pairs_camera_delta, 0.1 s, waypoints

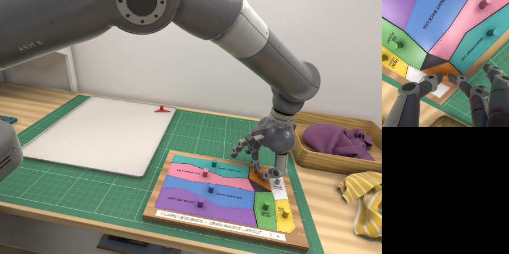R 208 128 691, -11 83 55, -45 -53 72, 8, tips 0 -17 175, 30 95 176, 0 14 177, -30 95 176. Camera 485, 8 -86 -50

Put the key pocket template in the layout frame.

position x=+1 y=+1 z=+1 rotation rx=+0.0 ry=+0.0 rz=-0.1 grip=-8 thumb thumb_x=+0 thumb_y=+3 thumb_z=-2 index index_x=+0 index_y=+0 index_z=+0 middle middle_x=+0 middle_y=-6 middle_z=-2 ring ring_x=+0 ring_y=+0 ring_z=+0
